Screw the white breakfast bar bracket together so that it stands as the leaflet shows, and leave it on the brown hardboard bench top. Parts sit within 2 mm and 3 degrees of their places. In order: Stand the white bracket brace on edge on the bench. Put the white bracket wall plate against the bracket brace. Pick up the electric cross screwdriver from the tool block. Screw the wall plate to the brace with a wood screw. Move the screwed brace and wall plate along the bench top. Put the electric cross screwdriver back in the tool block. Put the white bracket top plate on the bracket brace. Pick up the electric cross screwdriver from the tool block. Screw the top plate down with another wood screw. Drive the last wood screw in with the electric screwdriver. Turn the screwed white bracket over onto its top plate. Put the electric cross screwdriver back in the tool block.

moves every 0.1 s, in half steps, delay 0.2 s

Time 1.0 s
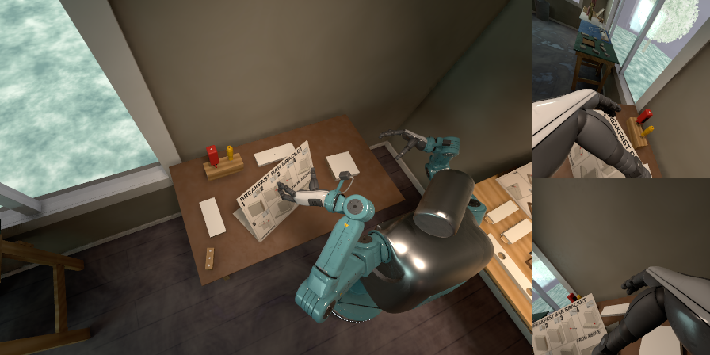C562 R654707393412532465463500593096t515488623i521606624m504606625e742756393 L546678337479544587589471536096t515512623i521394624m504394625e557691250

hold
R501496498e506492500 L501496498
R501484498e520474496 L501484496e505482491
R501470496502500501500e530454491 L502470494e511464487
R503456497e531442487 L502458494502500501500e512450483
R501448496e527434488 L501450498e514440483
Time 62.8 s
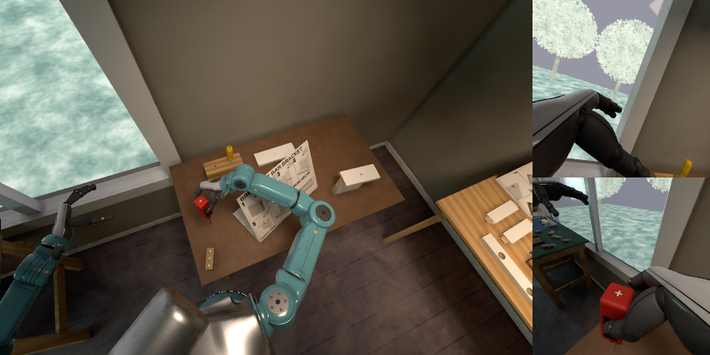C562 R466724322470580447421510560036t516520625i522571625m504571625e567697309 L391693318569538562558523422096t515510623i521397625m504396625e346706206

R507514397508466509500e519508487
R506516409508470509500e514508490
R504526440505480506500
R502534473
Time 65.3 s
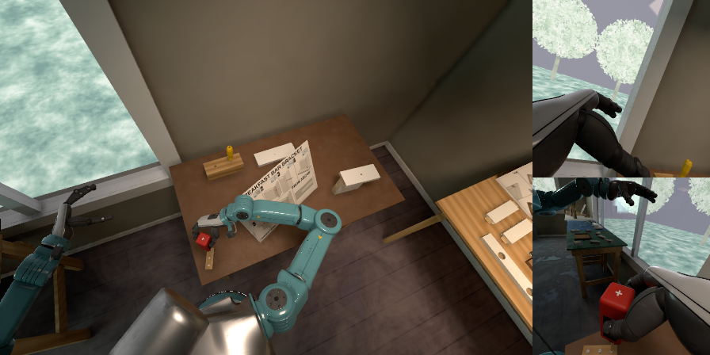C562 R468736298479582446407500537036t517520625i522571625m504571625e572702304 L391693318569538562558523422096t515510623i521397625m504396625e346707206

hold
hold
hold
hold
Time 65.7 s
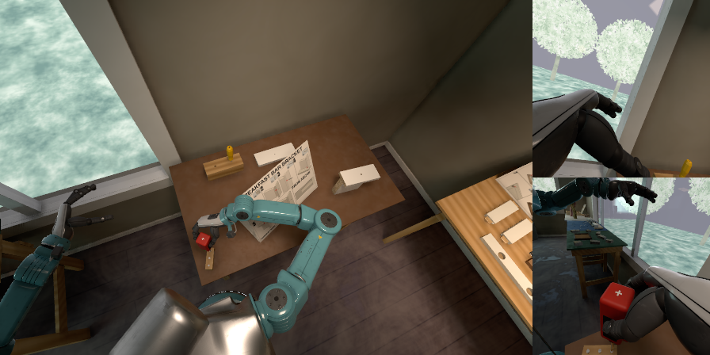C562 R468736298479582446407500537036t517520625i522571625m504571625e572702304 L391693318569538562558523422096t515510623i521397625m504396625e346706206

hold
hold
hold
hold
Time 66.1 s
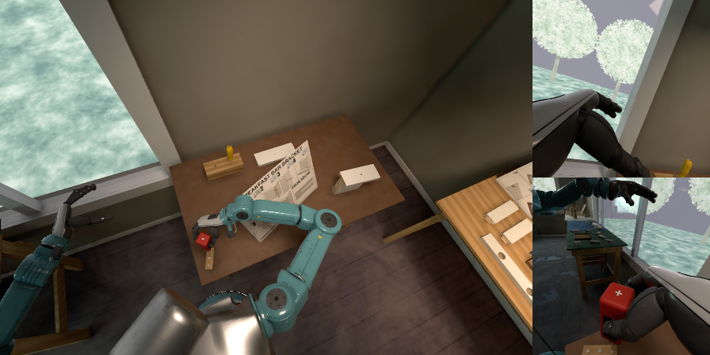C562 R468736298479582446407500537036t517520625i522571625m504571625e572702304 L391693318569538562558523422096t515510623i521397625m504396625e346706206

hold
hold
hold
hold
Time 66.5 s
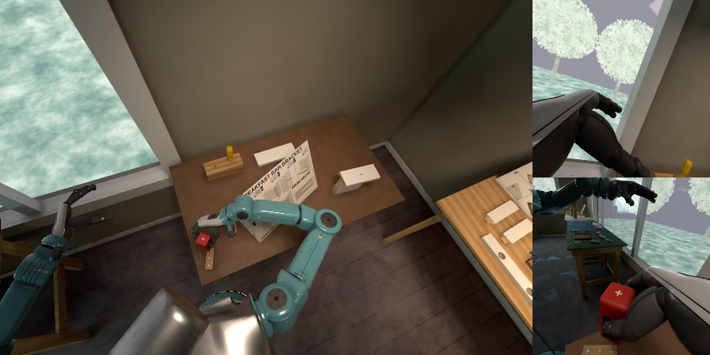C562 R468736298479582446407500537036t517520625i522571625m504571625e572702304 L391693318569538562558523422096t515510623i521397625m504396625e346706206

hold
hold
Rt501533489
hold
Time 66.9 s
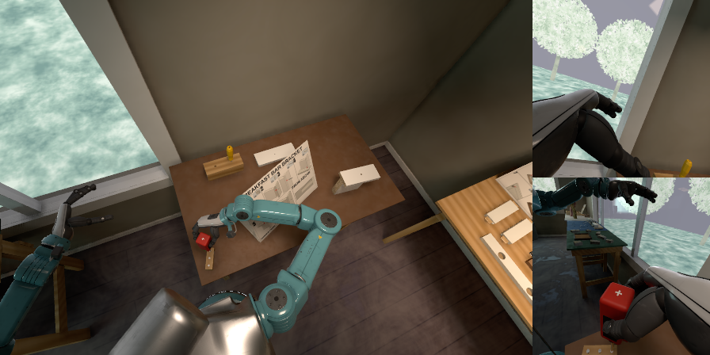C562 R468736298479582446407500537036t517520625i522571625m504571625e572702304 L391693318569538562558523422096t515510623i521397625m504396625e346706206

hold
hold
hold
hold
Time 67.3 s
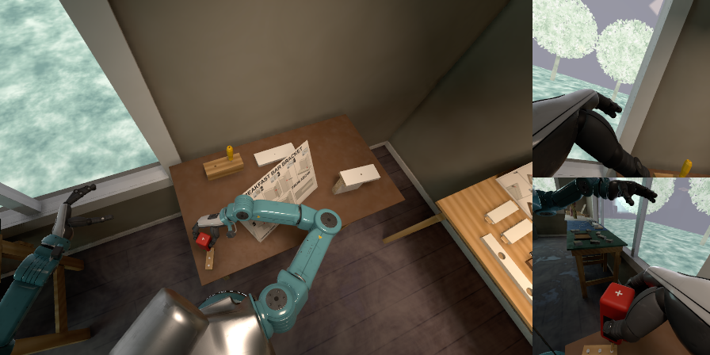C562 R468736298479582446407500537036t516520624i522571625m504571625e572702304 L391693318569538562558523422096t515510623i521397625m504396625e346706206

hold
hold
hold
hold
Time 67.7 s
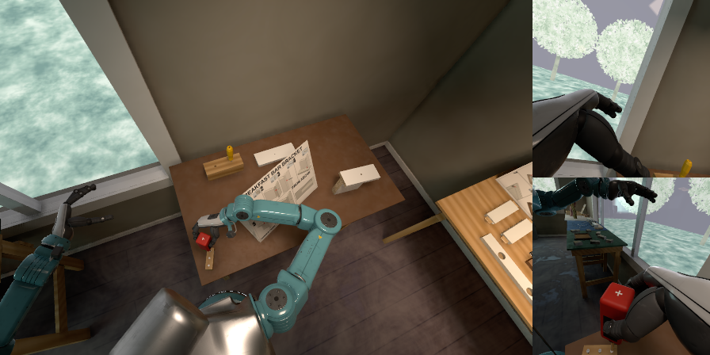C562 R468736298479582446407500537036t516520624i522571625m504571625e572702304 L391693318569538562558523422096t515510623i521397625m504396625e346706206

R500482500
R500458500
R498438499
R498434499
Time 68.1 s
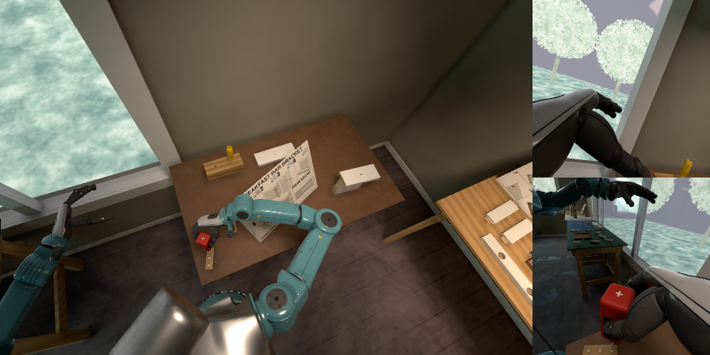C562 R468734299479582446407500537036t515520624i522571625m504571625e572702305 L391693318569538562558523422096t515510623i521397625m504396625e346707206

R500430500
R500426500
R500416500e490464512
R500406500
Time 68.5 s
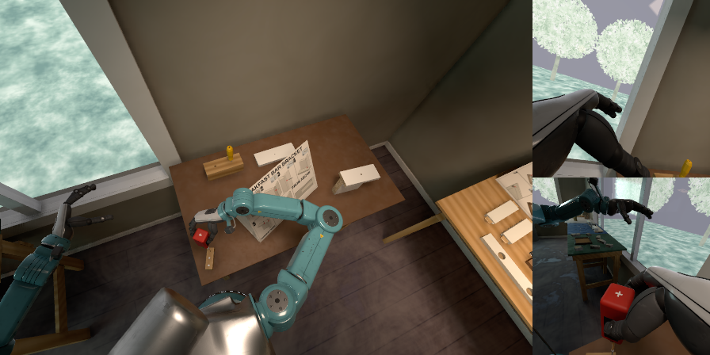C562 R468720298479582447407500537036t515520624i522571625m504572625e571697306 L391693318569538562558523422096t515510623i521397625m504396625e346706206

R500400500
R500404500
R500422500500498500500
R500444500
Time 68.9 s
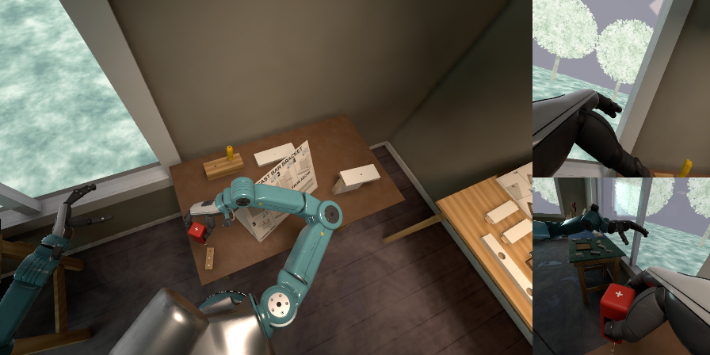C562 R468700298479582447407500537036t515520624i522571625m504572625e568690309 L391693318569538562558523422096t515510623i521397625m504396625e346706206

R500470500
R499488502
hold
hold
